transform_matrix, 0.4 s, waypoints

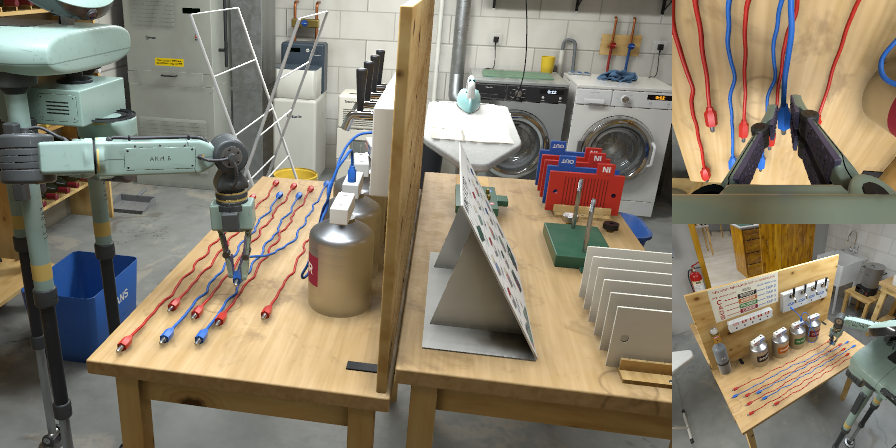R 601 -204 878, 6 -1 -100, 98 17 6, 15. Base. Camera 994 -1383 1458, -15 92 -36, 98 17 3
matrix: -0.172 0.983 0.058 0.601 0.985 0.173 -0.009 -0.204 -0.019 0.056 -0.998 0.878; gripper: 0.015
base: 0.000 0.000 0.000

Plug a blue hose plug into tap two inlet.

matrix: -0.462 0.876 0.141 0.580 0.832 0.373 0.410 -0.171 0.306 0.307 -0.901 0.978; gripper: 0.000
